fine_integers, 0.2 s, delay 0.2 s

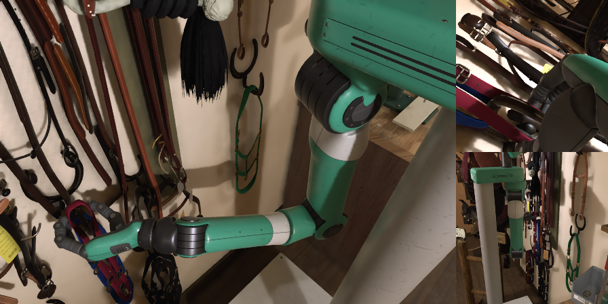R 413 414 1094, 100 8 0, -8 100 0, 49, tips 22 21 153, 30 91 155, 6 90 154. Camera -132 456 1744, 51 -47 -72, -69 -73 -1
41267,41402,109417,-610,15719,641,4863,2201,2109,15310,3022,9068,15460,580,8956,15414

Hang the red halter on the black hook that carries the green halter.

41253,41397,111578,-586,15688,639,3368,2242,4532,14809,2972,7434,15138,591,8160,15217
